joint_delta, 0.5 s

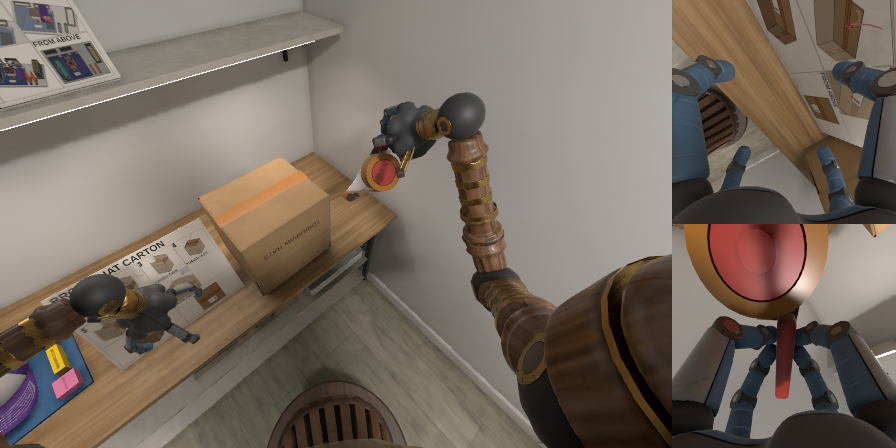R joints 48 39 -43 130 32 -100 5, 732 -286 479, 77 14 -62, 58 27 77, 22, tips 0 -21 176, 21 6 176, 5 20 175, -18 -5 174. L joints 94 75 -119 134 52 -74 -86, 445 400 149, 17 0 -98, 69 71 12, 156, tips 0 88 179, 88 0 179, 1 -88 178, -88 0 179. Torso joints 450. Base. Camera 110 -14 908, 61 -11 -78, -18 -98 0

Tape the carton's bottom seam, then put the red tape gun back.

R599586372498565563595485t500524484i477476484m480472481r523522484 L500501501501501499501499t500500500i500500500m500500500r500500500 B500500500
